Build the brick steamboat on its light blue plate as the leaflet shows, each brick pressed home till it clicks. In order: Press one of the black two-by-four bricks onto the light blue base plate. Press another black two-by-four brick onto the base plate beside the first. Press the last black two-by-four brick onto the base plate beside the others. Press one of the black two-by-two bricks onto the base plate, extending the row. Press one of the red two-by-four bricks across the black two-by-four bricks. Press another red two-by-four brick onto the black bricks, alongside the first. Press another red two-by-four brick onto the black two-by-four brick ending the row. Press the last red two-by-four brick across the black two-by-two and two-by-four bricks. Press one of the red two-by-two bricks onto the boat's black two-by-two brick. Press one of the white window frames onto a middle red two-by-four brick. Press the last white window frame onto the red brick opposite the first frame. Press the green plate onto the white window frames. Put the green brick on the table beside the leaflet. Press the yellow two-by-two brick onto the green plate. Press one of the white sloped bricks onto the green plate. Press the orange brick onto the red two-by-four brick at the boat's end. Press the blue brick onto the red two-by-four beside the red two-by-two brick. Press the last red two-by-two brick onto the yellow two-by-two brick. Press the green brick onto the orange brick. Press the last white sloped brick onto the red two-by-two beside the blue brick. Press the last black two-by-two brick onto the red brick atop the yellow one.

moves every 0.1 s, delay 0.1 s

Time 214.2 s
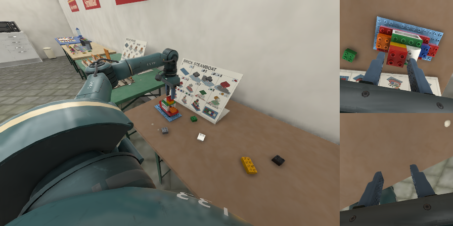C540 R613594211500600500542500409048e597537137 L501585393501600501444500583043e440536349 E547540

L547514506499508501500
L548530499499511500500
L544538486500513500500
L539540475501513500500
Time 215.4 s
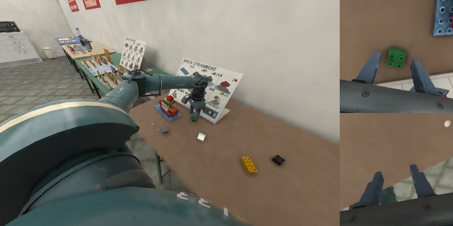C540 R613594211500600500542500409048e597537137 L536611377499600500471500596053e465546352 E547540

hold
L501510501
L502519501500501500468
L502516501
L501506500
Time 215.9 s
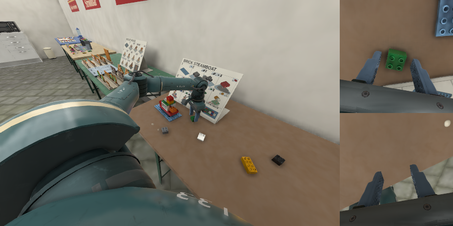C540 R613594211500600500542500409048e597537137 L536615377500600500471500596052e466548352 E547540

hold
hold
hold
hold
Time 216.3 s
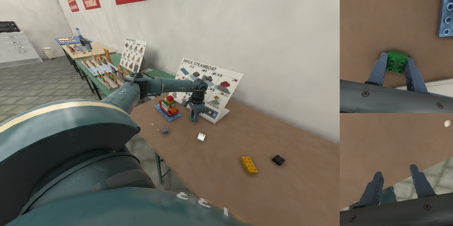C540 R613594211500600500542500409048e597537137 L536617377500600500472500596031e466548352 E547540

hold
L496489501
L490478503500503499500
L482475505500514499500
L476479506500526500500
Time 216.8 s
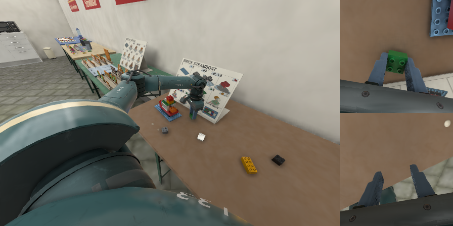C540 R613594211500600500542500409048e597537137 L533611378501600500476500597031e464546352 E547540

L476482507500533501500
L477484506499536501500e482489499
L479484506499536500500
L478484506500536500500
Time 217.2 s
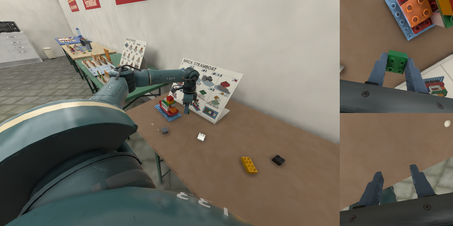C540 R613594211500600500542500409048e597537137 L523603381500600500524500597031e455542352 E547540

L478484506500536500500
L478484506500536500500
L474484507500533500500
L472487507500527500500
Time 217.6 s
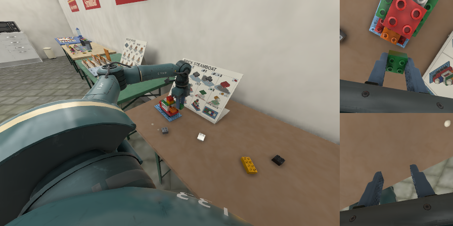C540 R613594210500600500542500409048e597537137 L514596384500600500570500571031e447540351 E547540

L478500506499516500500
L487513503499506501500
L495513502500501501500
L499505501
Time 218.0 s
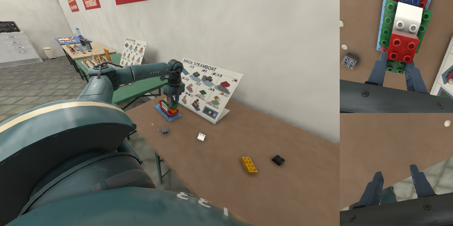C540 R613594210500600500542500409048e597537137 L506598386499600499583501556031e440540349 E547540

hold
hold
L499502502
L498504503501500499500
L498504503
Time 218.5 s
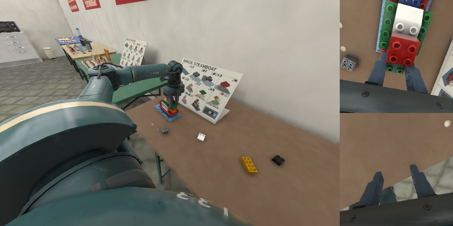C540 R613594211500600500542500409048e597537137 L506598387500600500583500556031e440540349 E547540

L498503501
L499503501
L500505500
L500508500
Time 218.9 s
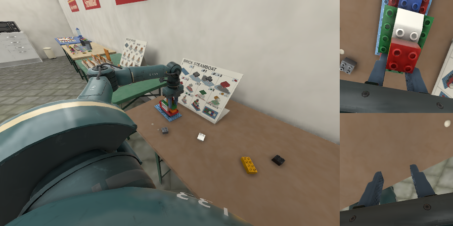C540 R613594211500600500542500409048e597537137 L505600387501600501583499556031e439540349 E547540

L500511500
L500512500
hold
hold
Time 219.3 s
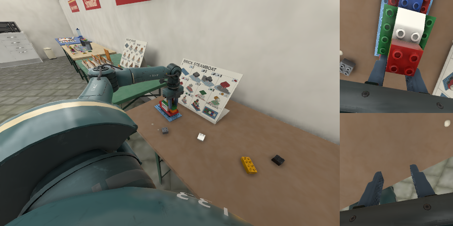C540 R613594211500600500542500409048e597537137 L505601388501600501583499556031e439541349 E547540

L500505500
L500501500499500500510
L500500500
hold
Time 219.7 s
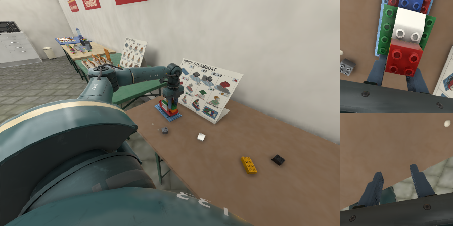C540 R613594210500600500542500409048e597537137 L505601387500600501583500556038e439541349 E547540

hold
hold
hold
L503487496
L508476490500498500512
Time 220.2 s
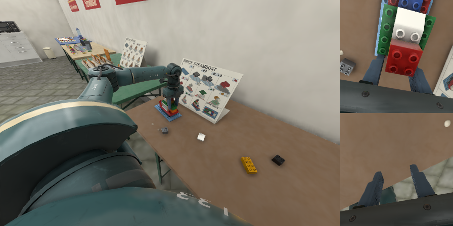C540 R613594211500600500542500409048e597537137 L505601387500600501583499556041e439541349 E547540

L518482479500488500500
L526497469500477500500
L526506469500467500500e512499504
L522508475500462500500
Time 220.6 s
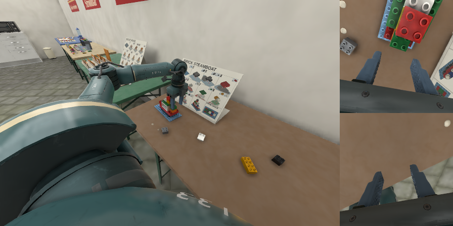C540 R613594211500600500542500409048e597537137 L512595379500600501572499570053e441540349 E547540

L519508478500460500500
L519509477500459500500
L519509478500459500500
L519509478500459500500
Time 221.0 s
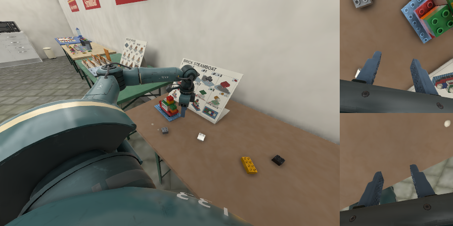C540 R613594211500600500542500409048e597537137 L520598368500600501522499598053e447540351 E547540

L519509478500459500500
L519508478500460499500e514503502
L519508478500460499500e516502502
L519509477500459500500e519502502
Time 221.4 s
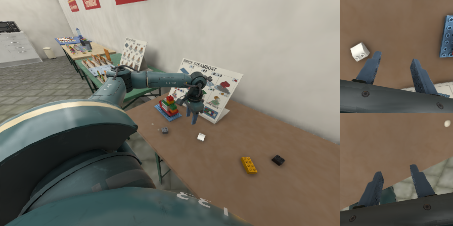C540 R613594211500600500542500409048e597537137 L529602359500600500463500593053e453542352 E547540

L521510474500460500500
L523511473500464499500
L519515477500478500500
L513518484500491500500
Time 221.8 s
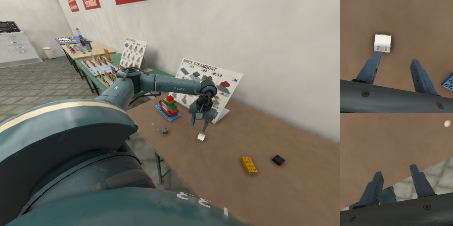C540 R613594211500600500542500409048e597537137 L537606347500600500418500558053e462544352 E547540

L507512492
L502504498
hold
hold
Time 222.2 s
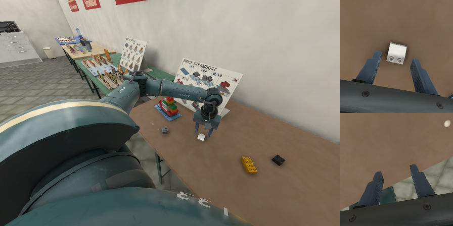C540 R613594211500600500542500409048e597537137 L541611343500600500414500551053e466547352 E547540

L500511500500501500500
L501520500500502500468
L500516500
hold
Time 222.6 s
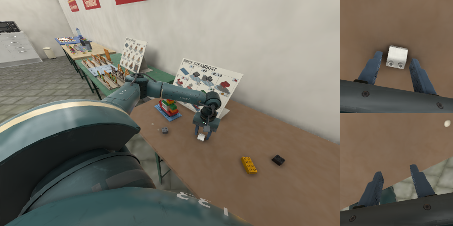C540 R613594210500600500542500409048e597537137 L541616343500600500415500553045e467548352 E547540

hold
L500500500
hold
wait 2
L499490508
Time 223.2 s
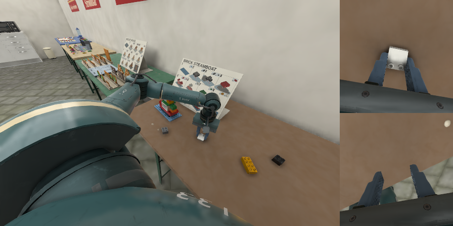C540 R613594211500600500542500409048e597537137 L541617343500600500415500553031e467549352 E547540

L497481518500502500500
L493479536500508500500
L490483551500516500500
L489485557499527500500
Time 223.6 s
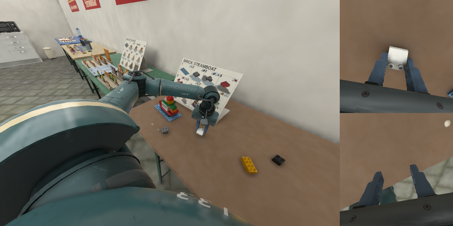C540 R613594211500600500542500409048e597537137 L540611351500600500418500557031e464546352 E547540

L489485556500535500500
L488484556500539500500
L487484554500539500500
L483484551500539500500
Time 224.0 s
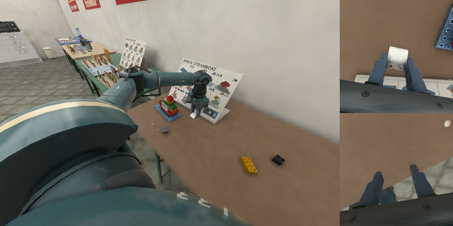C540 R613594211500600500542500409048e597537137 L535604376500600499452501588031e463543352 E547540

L478482549501539499500
L472481545501539499500
L467479542500540500500
L461478535500540500500
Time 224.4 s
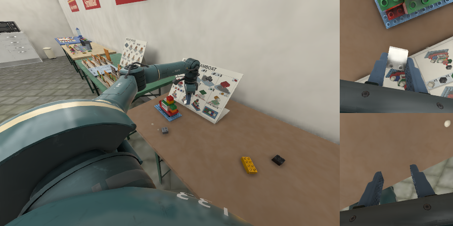C540 R613594211500600500542500409048e597537137 L526596397501600500508500600031e465540352 E547540

L457477528500539500500
L451477522501539500500
L448479516500537500500
L446488510500529500500
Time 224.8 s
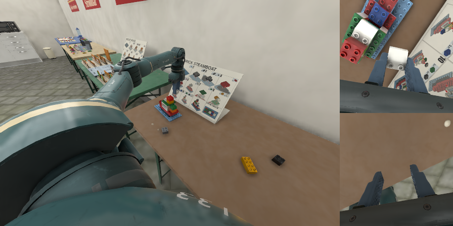C540 R613594210500600500542500409048e597537137 L508586410500600500561500579031e459536352 E547540

L448501506500520500500
L466527503500510500500
L486547501
L498547500
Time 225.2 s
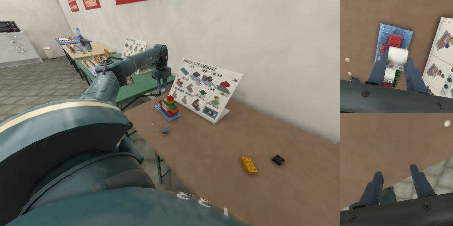C540 R613594211500600500542500409048e597537137 L488588414501600500582500557031e446537351 E547540

L500533500
L500516500
L500505500
hold
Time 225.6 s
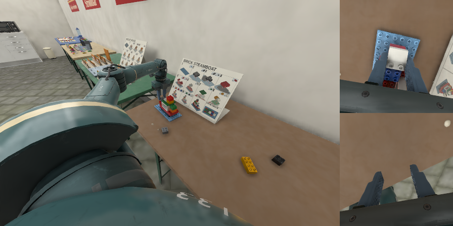C540 R613594210500600500542500409048e597537137 L487603414500600500583500556031e446542350 E547540

hold
L501502498e498497499
L502504496501500500500
L502504497
L501503498
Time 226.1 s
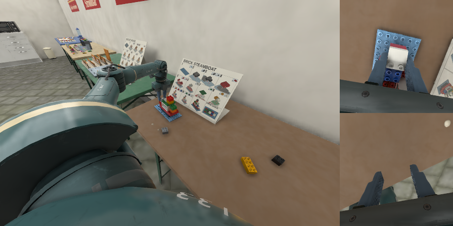C540 R613594211500600500542500409048e597537137 L487604413500600501583499556031e445542350 E547540

L501503499
L500504500
L500508500
L500513500
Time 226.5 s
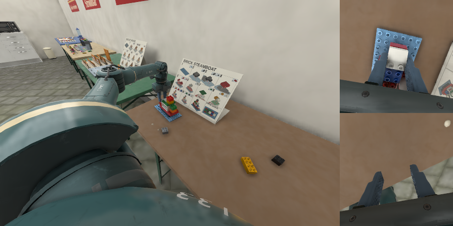C540 R613594211500600500542500409048e597537137 L488605413500600501583499556031e445542350 E547540

L500513500
hold
hold
L500506500
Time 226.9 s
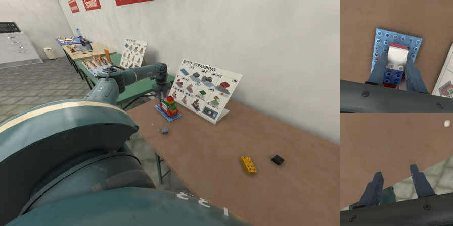C540 R613595211500600500542500409048e597537138 L488606413501600501583499556031e445543351 E547540

L500503500499500500510
L500502500
hold
hold
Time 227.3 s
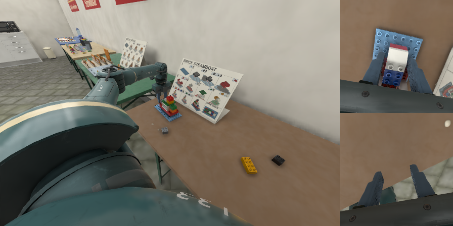C540 R613594210500600500542500409048e597537137 L488607412501600500583499556041e445543350 E547540

L500499500
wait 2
L500486500
L500470500500500500512
L501453499
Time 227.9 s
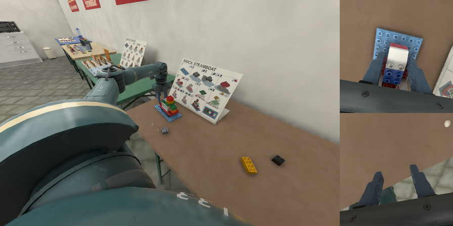C540 R613594210500600500542500409048e597537137 L488604412501600500583499556041e445542350 E547540

L505446496
L520455485500498500500
L536472472499496499500
L546490464498492499500
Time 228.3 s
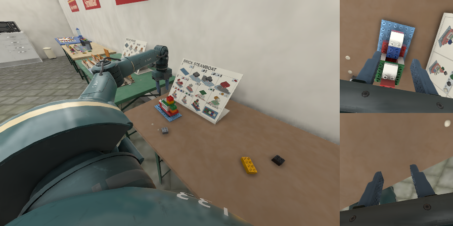C540 R613594211500600500542500409048e597537137 L491584410501600501582499557053e444536350 E547540

L550503461497487498500e510500502
L552509459496483497500e513501503
L553509459496480496500e515503503
L552508460496479495500e517503503
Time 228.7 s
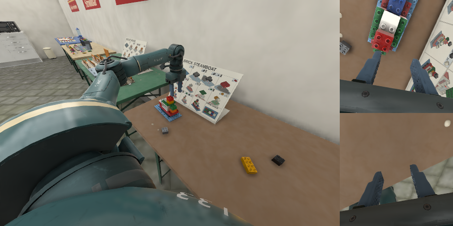C540 R613594210500600500542500409048e597537137 L512583393504600497570499571053e448536351 E547540

L553508460496478494500
L552508460497478494500
L553508460497478495500
L552508461497479494500
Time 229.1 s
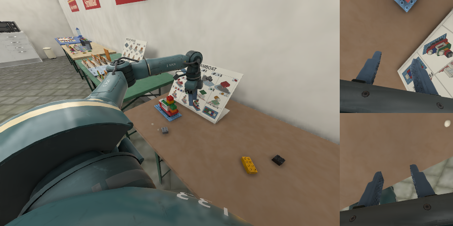C540 R613594211500600500542500409048e597537137 L535586375513599495545499589053e456537352 E547540

L553508461498479494500
L552508462499478494500
L552508462499478494500
L552508462500478493500e539501495
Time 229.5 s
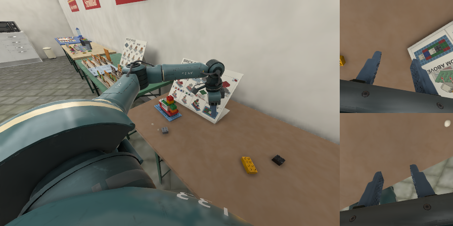C540 R613594211500600500542500409048e597537137 L557590358522597497514499599053e469539352 E547540

L552507462500478493500
L552507462501478494500
L552508462501478494500
L552508463501479494500
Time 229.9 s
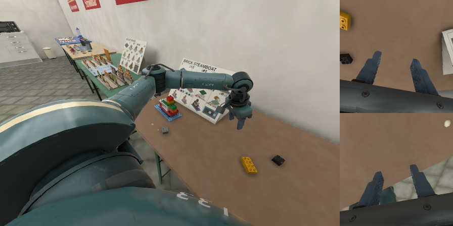C540 R613594211500600500542500409048e597537137 L580593341531595506482500598053e488541349 E547540

L552508462502480494500
L552508462502484495500
L550510462501488497500
L546518465501493498500
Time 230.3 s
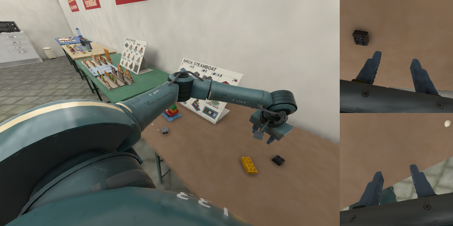C540 R613594211500600500542500409048e597537137 L602596324535592517456500590053e510543337 E547540

L538527470
L523530482
L510528493
L502517500
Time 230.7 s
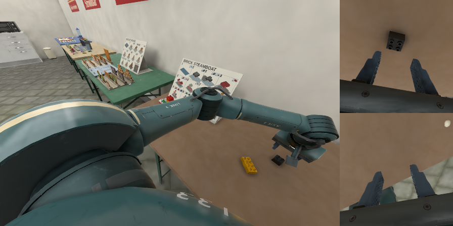C540 R613594211500600500542500409048e597537137 L618606311535591520450500587053e526548320 E547540

L500506501
L500500501
hold
L500502500
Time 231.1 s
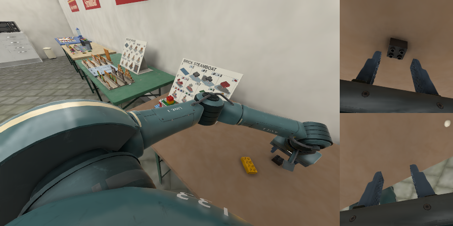C540 R613594211500600500542500409048e597537137 L618611311536591520450500587053e526550319 E547540

L499510499
L499517498500501500500
L499513499
hold
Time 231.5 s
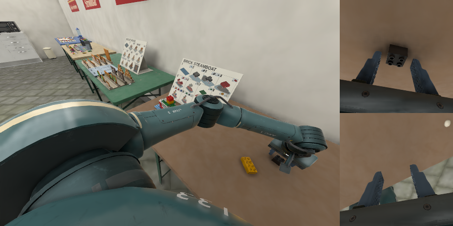C540 R613594210500600500542500409048e597537137 L618615310536591520451500587053e526552318 E547540

L500500500
L500500500500500500468
hold
hold
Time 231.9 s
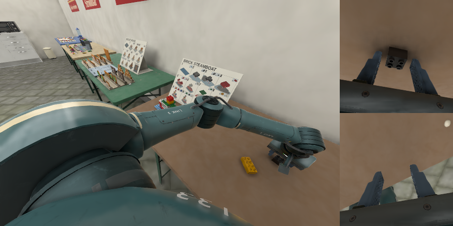C540 R613594211500600500542500409048e597537137 L618616310536591520451500587047e526553318 E547540

hold
hold
hold
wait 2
L493490504
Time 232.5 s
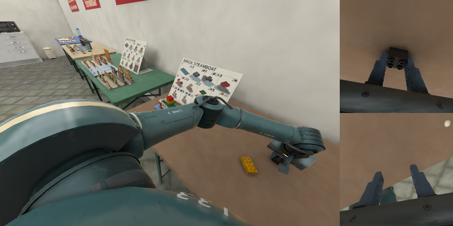C540 R613594211500600500542500409048e597537137 L618616310536591520451500587031e526553318 E547540

L485481511
L470480522
L456484530
L450485535
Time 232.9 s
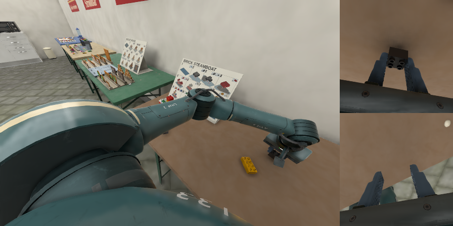C540 R613594211500600500542500409048e597537137 L611610315536591520451500587031e520550327 E547540

L448485536500499501500e449488538
L447485537500498501500e447486533
L447485537e444489528
L448485536500499500500e445489522
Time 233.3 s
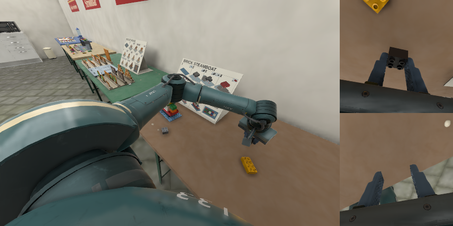C540 R613594211500600500542500409048e597537137 L589603331536591521450500587031e498545344 E547540

L447485537500498500500
L447485537
L448486536500499501500
L448486537500498501500
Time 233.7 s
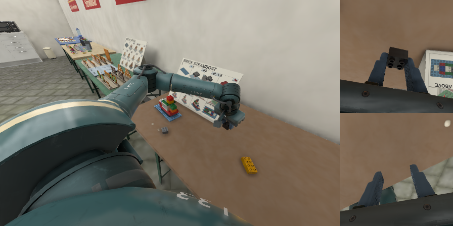C540 R613594211500600500542500409048e597537137 L567596347536591521448500586031e474540352 E547540

L447485537
L447485536
L448485536500499500500
L449486536500498501500e454494489
